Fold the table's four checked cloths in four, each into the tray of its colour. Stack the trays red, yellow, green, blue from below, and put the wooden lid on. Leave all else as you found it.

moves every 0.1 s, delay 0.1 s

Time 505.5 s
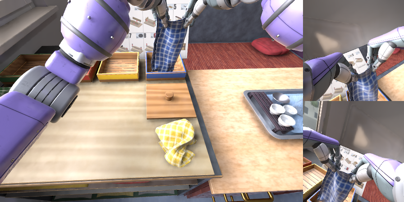C550 R532545377463589527484465592000t514542626i522554627m503551627r487547622e596536284 L514545377536589529490535407000t516458625i523447627m509447626r487453621e446553298 E500550

R500515509504500501500 L499515509503500499500
R500513512504500501500 L499513511503500500500
R499513513504500501500 L499512513504500500500
R500510514504500501500 L500511514504500500500
R500510515503500501500 L499510515504500499500
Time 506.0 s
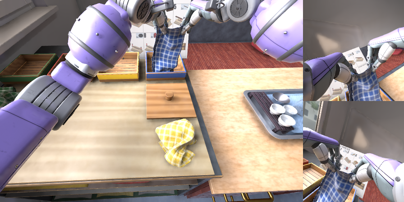C550 R532553382462587532484459590000t514542626i522554627m503551627r487547622e595539284 L513553382537586535490541409000t516458625i523447626m509447626r487453621e446558296 E500550

R500510515504500501500 L499510515504500499500
R499511514504500501500 L498511515504500500500
R499511514505500500500 L499511514505500500500
R499511514505500500500 L499511513505500499500
R499511514505500501500 L499511513505500499500
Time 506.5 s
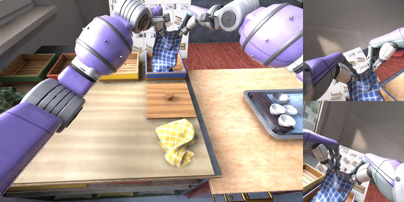C550 R531559390461584538485453587000t514542626i522554627m503551627r487547622e591543287 L513558390537583541490547412000t516458625i523447626m509447626r487453621e448559296 E500550

R499511514504501501500 L499511514505500499500
R499512514504501501500 L499511514505500500500
R499511513504500501500 L498512513504500500500
R499512513504500501500 L498511513504500500500
R499512513504500500500 L499512513503500499500
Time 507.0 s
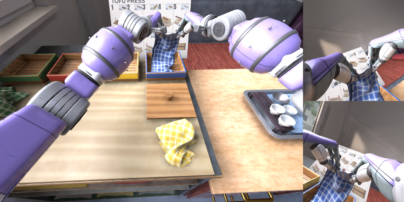C550 R531564397459580544486446583000t514542626i522554627m503551627r487547622e586547289 L513564397538579547490554417000t516458625i523447626m509447626r487453621e450560295 E500550

R499513513503500500500 L499512513503500499500
R500512513503500500500 L499512513
R499513513503500501500 L499512512503499500500
R499513512 L499512512503499500500
R499513513502500500500 L498514512503500500500
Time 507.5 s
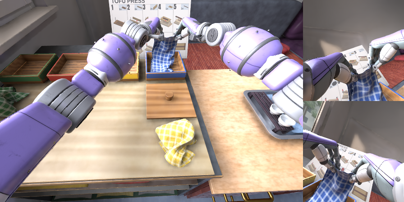C550 R530571404459577549486442580000t514542626i522554627m503551627r487547622e579549292 L512570404539577551491558419000t516458625i523447626m509447626r487453621e454559296 E500550

R499512513503500500500 L499513512
R500511510503501500500 L499511510502500500500
R500508507502501500500 L500507507502500500500
R500503504 L500504503
R499502501 L499501501
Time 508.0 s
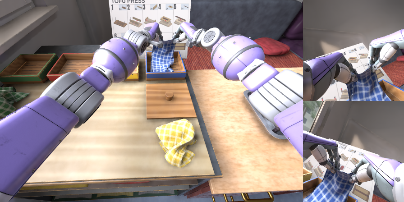C550 R530576410459575552487439578000t514542626i522554627m503551627r487547622e569553294 L512576409539575554491562422000t516458625i523447626m509447626r487453621e459555297 E500550

hold
hold
R501500500
hold
R499501499498499500500 L499501499497500500500
R497502498494499499500 L497503497494500500500
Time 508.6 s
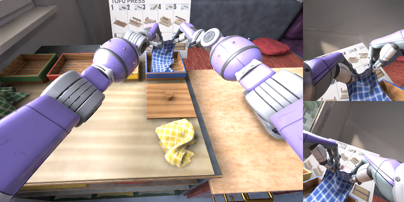C550 R530577410459575552487439578000t514542626i522554627m503551627r487547622e568553294 L512576410539574554491562422000t516458625i523447626m509447626r487453621e460555297 E500550

R495502495492499498500 L496504495492500501500
R495503493492500498500 L496505492491500502500
R497505490492500498500e511489500 L497504490492500502500e488501500
R498504489493499498500e513489499 L498504488493501502500
R498503487493499497500 L498504487493501502500
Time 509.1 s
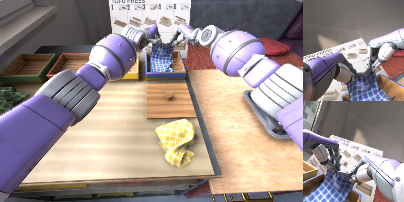C550 R528579407460581542485449585000t514542626i522554627m503551627r487547622e570549295 L510579406537582544490551414000t516458625i523447626m509447626r487453621e456555298 E500550

R498504486493499497500 L499504486493501502500
R499504487494499498500 L499504487494501502500
R499505488494499498500 L499504488494501502500
R499506488495500498500 L499505489495501502500
R499506488496500498500 L499506489496501501500
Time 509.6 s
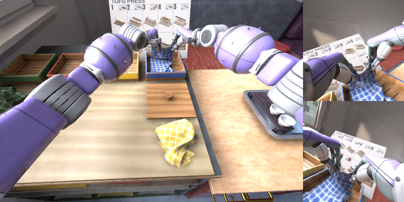C550 R527581400463587532481459589000t514542626i522554627m503551627r487547622e576545294 L509581399535587534487541409000t516458625i523447626m509447626r487453621e451557297 E500550

R499507489498499498500 L498508489497501501500
R498508490498499498500 L498509490
R498510490498499499500 L498510490499501502500
R498510490499499499500 L499510490499501502500
R499511491499499499500 L499510491499501502500
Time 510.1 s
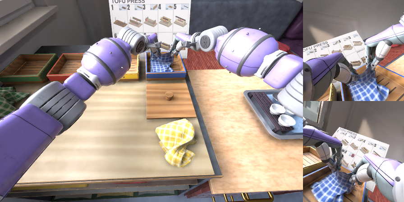C550 R526585394466590527479464591000t514542626i522554627m503551627r487547622e581546292 L509585394533589530485536408000t516458625i523447627m509447626r487453621e447561295 E500550

R500511492499499498500 L499511492498501501500
R500511492 L500512493
R500511493498499499500 L500511494498500501500
R500512494 L500511494498500501500
R500512495498500500500 L500512495
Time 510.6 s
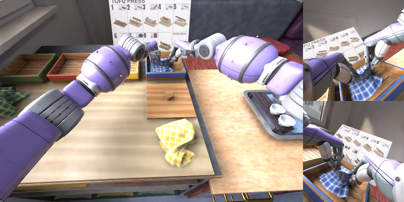C550 R526591390467591525477466591000t514542626i522554627m503551627r487547622e583548290 L508591390532591527483534407000t516458625i523447627m509447626r487453621e445564293 E500550

R500511496 L499511496498500500500
R501508498499500499500 L500508497
R501505499499500499500
hold
hold
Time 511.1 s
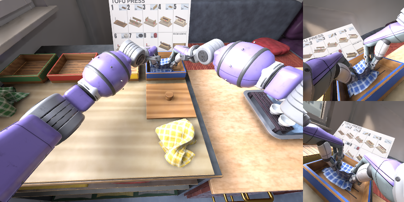C550 R526596388468592523477469592000t514542626i522554627m503551627r487547622e583550290 L508596387531592525483531406000t516458625i523447627m509447626r487453621e445567292 E500550

hold
hold
Rt506539479i497475488m502488492r500503500 Lt504465481i496523489m496512494r500497501
Rt503516492i498491495m501499496r500508500 Lt501487493i498507496m496502497r500491501
Rt501494498i499506499m501510499r499517502 Lt500507499i499492500m497493499r500486501
Rt501489499i500512500m502511500r500510500 Lt500512500i499491499m500490500r501491499
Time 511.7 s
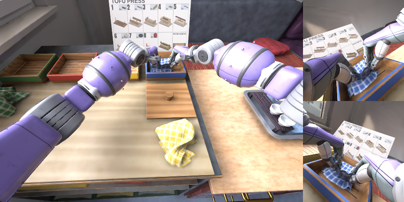C550 R526596388468592523477469592000t514542625i521554626m502552625r487552622e583550290 L508596387531592525483531406000t515457624i522446626m504447625r487448622e445566292 E500550

Rt501487499i500509499m502511500r500508500 Lt501514501i499490499m500490501r500492500
Rt500491500m501505500 L500500500t500509501i499495499m500495501
Rt500497500i500500499 Lt500502500i500499500m500499500r500497500
Rt500500501i500499500m500499500
hold
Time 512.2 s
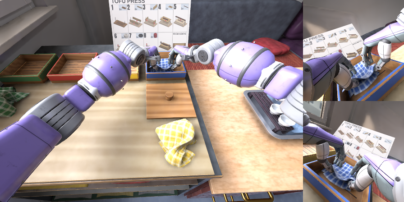C550 R526596388468592523477469592019t515530624i521563625m504563625r487562622e583550290 L508596388531592525483531406017t515470624i521437625m504437626r487437622e445566292 E500550

Rt500501500
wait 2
R500500497 L500500498
R500500495 L500500495
R500500493 L500500493
R500500492e508497496 L501500492
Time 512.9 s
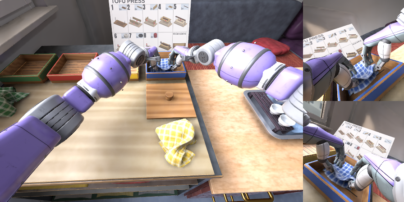C550 R526596387468592523477469592017t515531624i521563625m504562625r487562622e584550289 L508596386531592525483531406016t515469624i521437626m504437625r488437621e444567292 E500550

R500500491 L501500492
R500498492 L501499492
R500495493 L500495493
R500491494 L500491494
R501488494 L500488494e493496501
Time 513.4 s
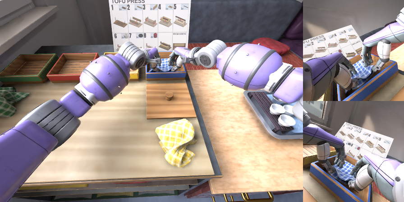C550 R526594383468592523477469592017t515531624i521563625m504562625r487562622e588549287 L508594382531592525483531407016t515469624i521437626m504437625r488437621e442569290 E500550

R500487493 L501487493
R500485494 L501485494
R500484494t500498500i500502500m500502500r500502500 L500484494t500502500i500498500m500498500r500498500
R501481493 L499481493
R502479491 L498479491
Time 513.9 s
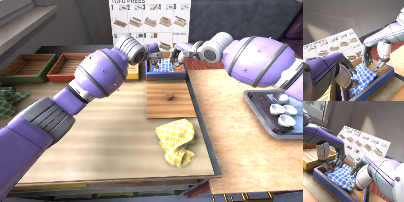C550 R526587379468592523477469592018t515530624i521563625m504563625r487563622e591547285 L508587379531592525483531407018t515470624i521437626m504437625r488436621e439568290 E500550

R506477490 L496476489
R509474489 L492473488
R513469487e517484490 L488469487
R514468486e517481490 L487468486
R513472488 L488472488
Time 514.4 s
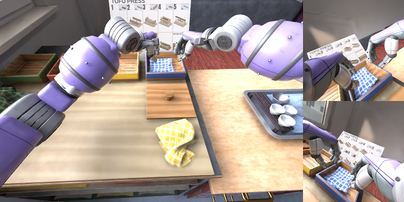C550 R531573374468592523477469592020t515529624i521565625m504564625r487564622e598541282 L504573373531592525483532407020t515471624i521436626m504435625r488435621e434565291 E500550

R510479492 L491479491
R505488496 L495489496
L498497498
hold
L500500500
hold
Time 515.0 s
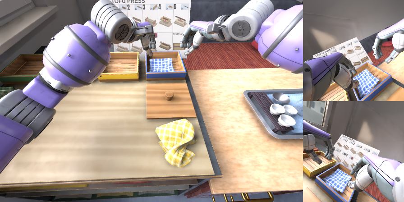C550 R534566371468592523477469592020t515529624i521565625m504564625r487564622e602536279 L501566370531592525483531406020t515471624i521436626m504435625r488435621e430562291 E500550

B493504501
B481510503
R499499498 B467518506
B456524508
B448528509
B446529509
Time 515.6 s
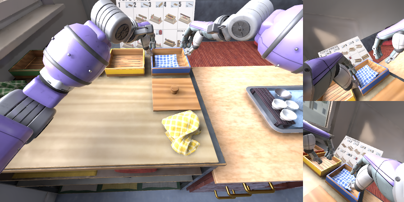C551 R534566371468592523477469592020t515529624i521565625m504564625r487564622e600536276 L501566370531592525483531406020t515471624i521436626m504435625r488435621e428562288 E500550

B446529509
B451526508
B459522507
B471515505
B485508503
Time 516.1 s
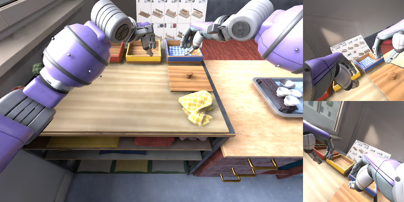C550 R534566371468592523477469592020t515529624i521565625m504564625r487564622e603536279 L501565370531592525483531407020t515471624i521436626m504435625r488435621e430562292 E500550

hold
hold
hold
hold
hold
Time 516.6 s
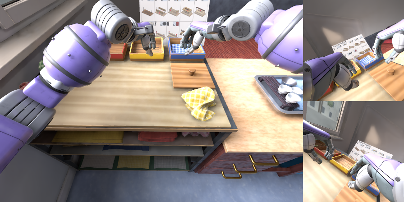C551 R534566371468592523477469592020t515529624i521565625m504564625r487564622e602536278 L501566370531592525483531406020t515471624i521436626m504435625r488435621e430562291 E500550

hold
R501500499t500499500i500501500m500501500r500501499 L499500500r500499500
R506501492499503499500t500496500i500503500m500504500r500504499 L491500496500501499500t500506500i500494500m500494500r500494500
R512502483497507499500 L481499491500503497500t500507500i500493500m500493500r500492500
R519504472495512498500 L470499485500504495500
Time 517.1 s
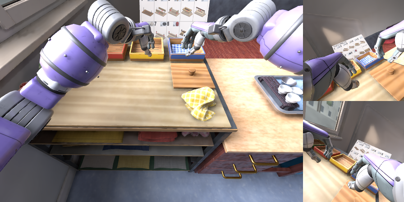C550 R536566368469592523479470593024t515527624i521566625m504566625r487566621e603536278 L499566369532591525483531407025t515473624i521433626m504433625r488432621e428562290 E500550

R525505465494515498500 L462499482500505494500r500497500
R527507463493516497500 L460499481499506493500
R526508464493517497500 L460499481499506493500t500501500
R522510466493517497500 L463499482499506493500
R521511468492517497500e511494485 L463500482499506493500
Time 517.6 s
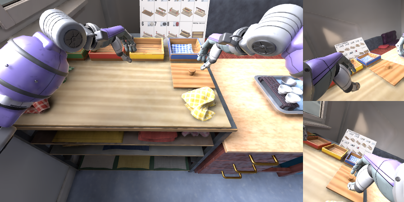C550 R548570351479596520505480598028t515526624i521568625m504568625r487568621e612536267 L481565360544587521478533408034t515478624i521429626m504428625r488428621e410566279 E500550

R518512470492516497500e507494490 L465500483500507493500
R515512473493516497500e504498494 L467500484500506493500e472494472
R512513476492517497500 L469500484499506493500
R509513479492516497500 L471500484499506493500
R504515481493513497500 L472501485499506494500
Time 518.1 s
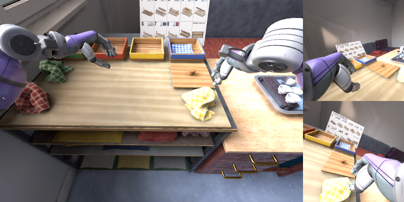C550 R557576336488598513533492594028t515526624i521568625m504568625r487568621e616535262 L464564351557581515472536411034t515478624i521429626m504428625r488428621e395564264 E500550

R502516483495511497500 L473501486500505495500
R501517484496509498500 L476501486500505495500
R501518485497507498500 L477501486500505496500
R500519487497506499500 L479500487500505496500
R500521488497506499500 L479500488500504496500
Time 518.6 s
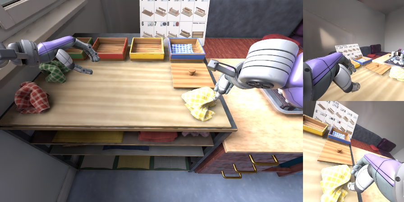C550 R558584327493600507549497587028t515526624i521568625m504568625r487568621e615537263 L451565343565576509467539414034t515478624i521429626m504428625r488428621e388563253 E500550

R500523490498506499500 L482501489500504496500
R500523491498505499500 L483501489500504497500
R500519494498504499500 L487500491500504497500
R500514497498503499500 L491500494499503498500
R500508499 L495501497
